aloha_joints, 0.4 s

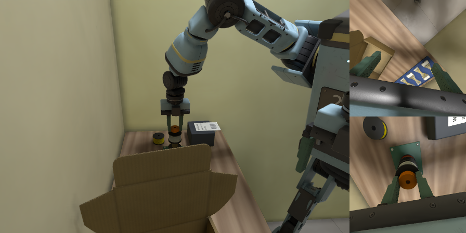R joints 135 14 139 107 -121 -33 -148, 339 -528 141, -1 0 -100, -87 50 0, 35. L joints 109 21 -81 99 97 -100 80, 429 51 336, 0 1 -100, 0 100 1, 110. Torso joints 491. Camera 813 119 602, -53 -72 -45, -81 59 1
[1.905, 0.360, -1.411, 1.736, 1.687, -1.754, 1.395, 1.00, 2.356, 0.238, 2.429, 1.859, -2.112, -0.572, -2.590, 0.32, 0.491]

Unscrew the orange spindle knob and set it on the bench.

[1.905, 0.360, -1.411, 1.736, 1.687, -1.754, 1.394, 1.00, 2.329, 0.199, 2.393, 1.861, -2.046, -0.623, -2.392, 0.45, 0.491]
